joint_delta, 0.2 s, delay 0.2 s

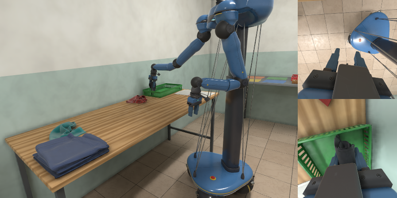R joints 45 44 45 1 -77 -94, 536 -664 115, 16 -13 -98, 74 -64 20, 40. L joints 11 -28 128 7 -97 -64, 273 225 73, 7 -11 -99, -81 -58 1, 45. Torso joints 749. Base. Camera 565 1399 505, 1 -97 -26, -100 1 -5

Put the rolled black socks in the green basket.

R499487501495469501499 B500500500
